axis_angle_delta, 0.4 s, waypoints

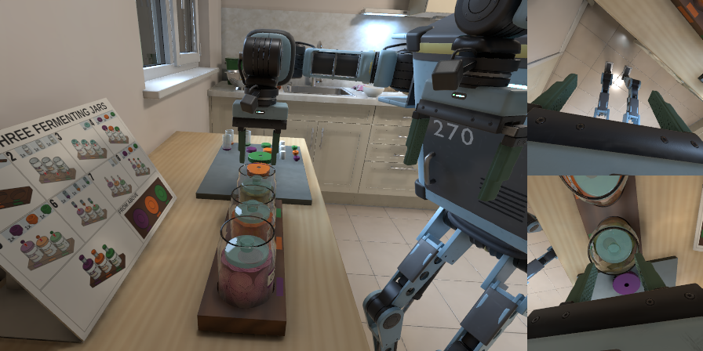R 501 -201 167, 1 0 -100, 92 -40 1, 58. L 336 107 244, 0 0 -100, 0 -100 0, 110. Base. Camera 725 355 396, -36 -84 -41, -93 37 5

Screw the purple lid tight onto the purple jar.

right position: -2.7 -6.9 -0.9; gripper: 10.3
left position: 0.0 0.0 0.0
